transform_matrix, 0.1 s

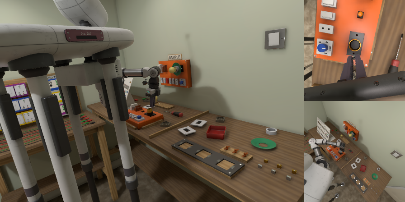R 575 -8 118, 0 22 -97, 100 0 0, 8. Base. Camera -395 -673 465, 80 54 -26, 53 -84 -13
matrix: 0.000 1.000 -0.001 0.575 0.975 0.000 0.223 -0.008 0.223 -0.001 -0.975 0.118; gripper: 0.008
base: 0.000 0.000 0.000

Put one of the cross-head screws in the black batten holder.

matrix: 0.309 0.948 0.070 0.568 0.924 -0.317 0.212 -0.009 0.223 -0.001 -0.975 0.092; gripper: 0.000
